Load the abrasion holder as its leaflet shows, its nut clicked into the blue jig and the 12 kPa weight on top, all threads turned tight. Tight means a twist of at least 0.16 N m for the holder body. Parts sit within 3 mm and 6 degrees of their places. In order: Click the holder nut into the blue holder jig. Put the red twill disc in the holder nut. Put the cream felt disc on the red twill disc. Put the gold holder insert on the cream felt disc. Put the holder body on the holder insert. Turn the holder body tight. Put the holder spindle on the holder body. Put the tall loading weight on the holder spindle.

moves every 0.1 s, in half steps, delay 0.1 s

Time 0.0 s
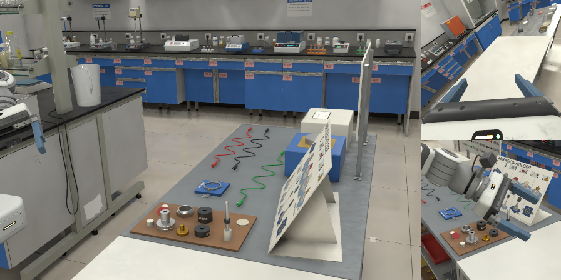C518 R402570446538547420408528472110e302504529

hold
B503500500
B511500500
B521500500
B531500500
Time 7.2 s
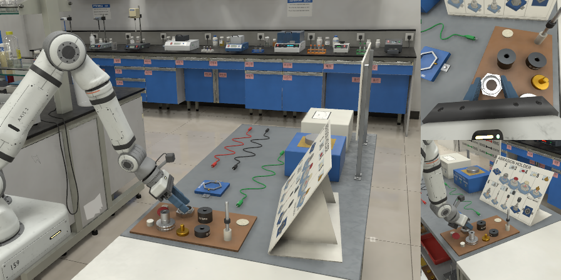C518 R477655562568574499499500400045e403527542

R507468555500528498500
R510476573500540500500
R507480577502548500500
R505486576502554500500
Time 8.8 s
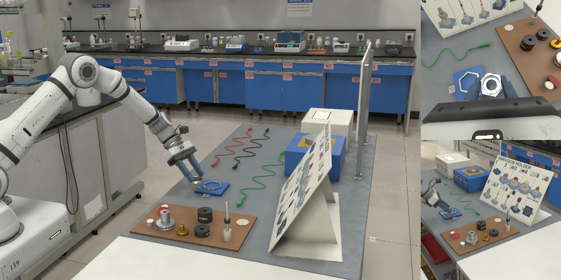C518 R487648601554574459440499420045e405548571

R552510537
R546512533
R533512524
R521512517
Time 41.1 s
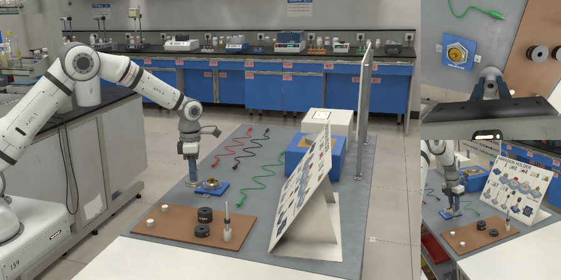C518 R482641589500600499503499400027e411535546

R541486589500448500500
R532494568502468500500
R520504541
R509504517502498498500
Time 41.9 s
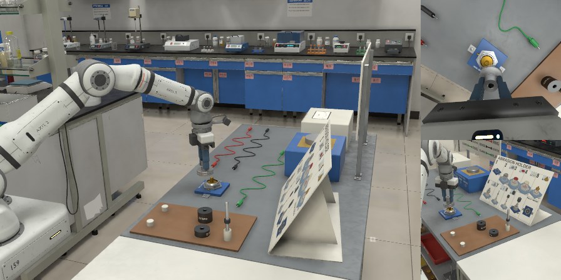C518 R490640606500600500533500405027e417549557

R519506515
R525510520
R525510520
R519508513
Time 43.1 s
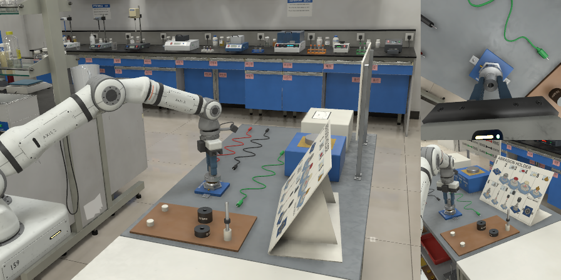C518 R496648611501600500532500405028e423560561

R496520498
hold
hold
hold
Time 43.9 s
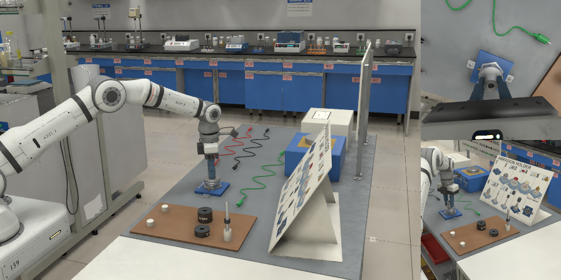C518 R495650611500600500489500401027e423561561

R502504500502626500500
R502504500502628500500
R502504498502628500500
R502504498502626500500
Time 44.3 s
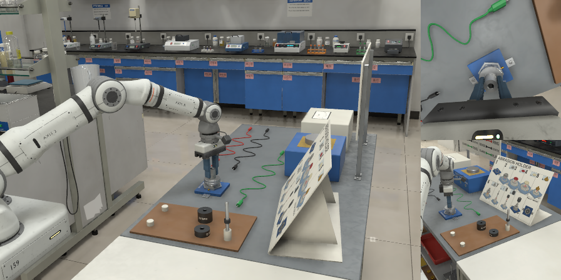C518 R496651611500600500422500437027e423562561

R502504498502626500500
R500504498502628500500
R500504498500628500500
R500504498500628500500
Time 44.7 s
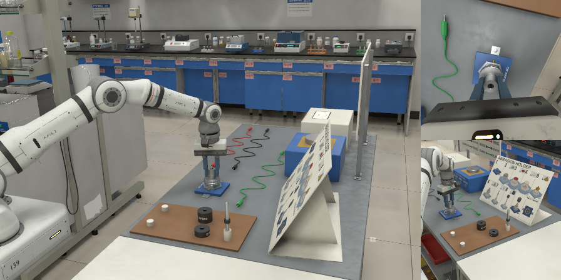C518 R496651611500600501402500521027e423561561

R500504498502626500500
R498504498502626500500
R498504498502628502500
R498504498502628502500
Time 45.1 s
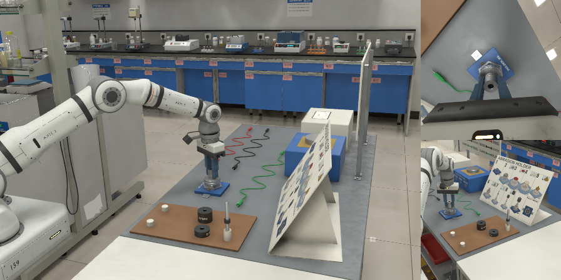C518 R496651611501600500465500594027e423561561

R498504500502626502500
R498504500502626500500
R498504500504628500500
R498504502504628500500
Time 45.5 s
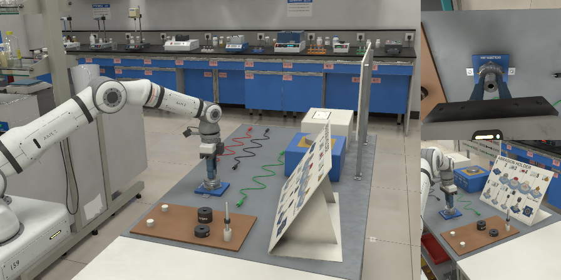C518 R496651611500600499541500591027e423562561

R498502502504626500500
R498502502502626500500
R498502502502628500500
R500502502502626500500
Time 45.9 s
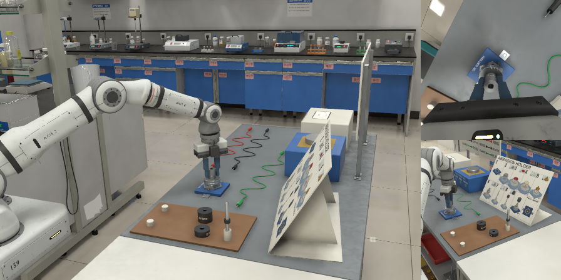C518 R496651610500600499597500525027e423562561

R500502502504620500500
R500502502502608498500
R500502502502582500500
R502502502502554500500
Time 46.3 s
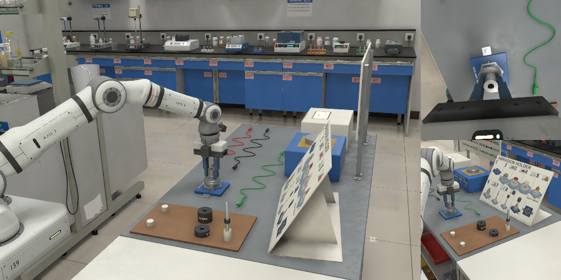C518 R496651610500600500585500448027e423562561

R502502502502526500500
R502502502500510500500
hold
hold
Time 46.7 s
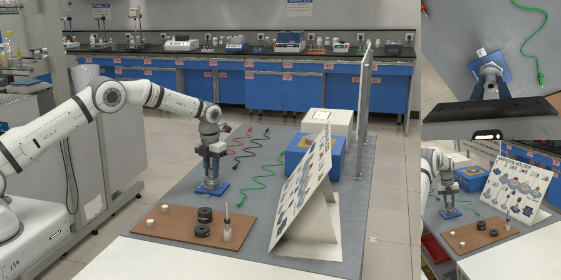C518 R496651610500600500575500434027e423562561

R502504502502500498513
hold
R502504502500500500500
R500498500
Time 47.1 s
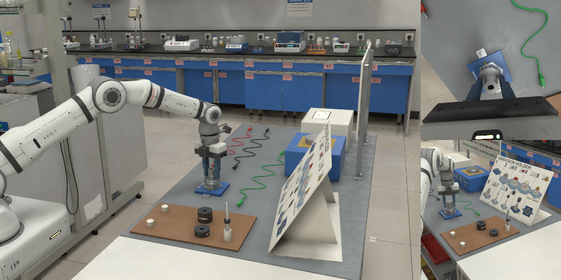C518 R496652611500600500575500434040e423562561

R498498500500494500500
R500498500500464500500
R500500500500428500500
R500500500498398500500
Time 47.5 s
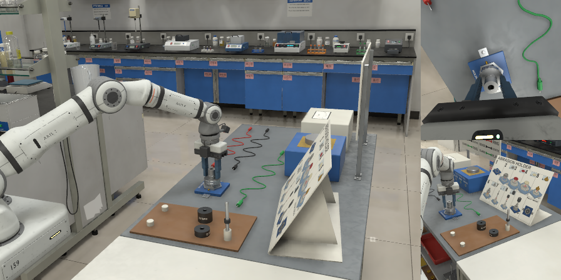C518 R496651611500600500585500448040e423562561

R500498500498382500500
R500498500498376500500
R500500500498374500500
R500500500498374500500
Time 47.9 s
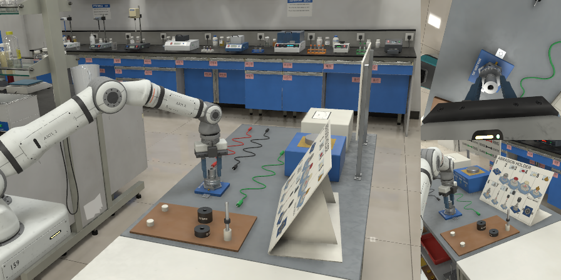C518 R496651611500600500592500538040e423562561

R498498500500374500500
R498498498500374500500
R500498498498374500500
R500500500498376500500
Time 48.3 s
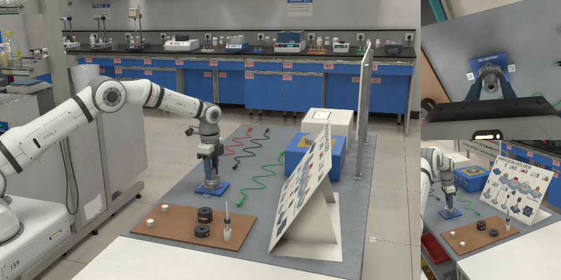C518 R496651611500600500538500592040e423561561

R500500502498376500500
R500498500498374500500
R500498500498374500500
R500500500498374500500
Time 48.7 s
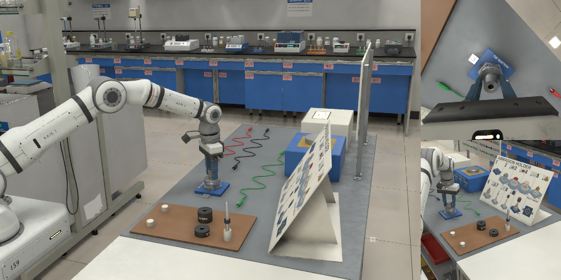C518 R496651611500600500443500582040e423562561

R500500500498374500500
R500498500498374500500
R500498500498376500500
R500500500498376500500
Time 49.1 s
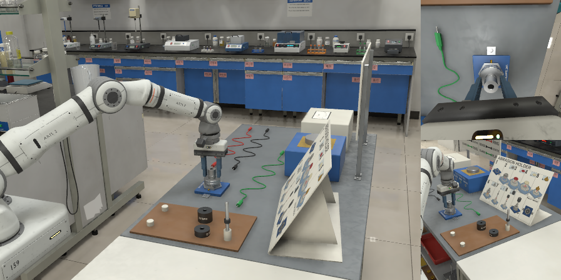C518 R496651611500600500402500518040e423562561

R500500500498374500500
R498500500500374500500
R498498500500374500500
R500498500498374500500
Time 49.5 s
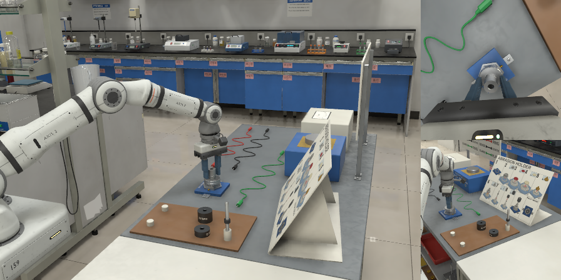C518 R496651611500600500424500435040e423562561

R502498500498376498500
R500500500500382500500
R500500498500394500500
R500500500498420500500
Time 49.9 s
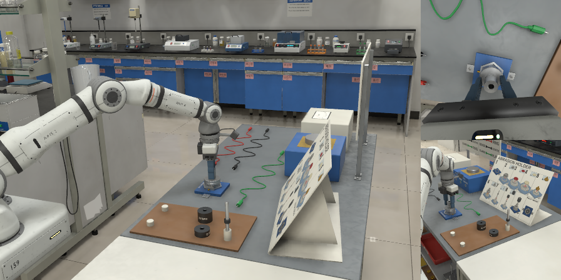C518 R496651611500600500500500400040e423562561

R500500500498448500478
R498498500500474500500
hold
hold
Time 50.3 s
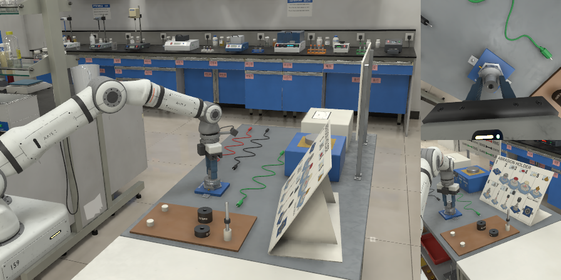C518 R496651611500600500533500405034e423562561

hold
hold
R500500500500506500500
R500502500500538500500
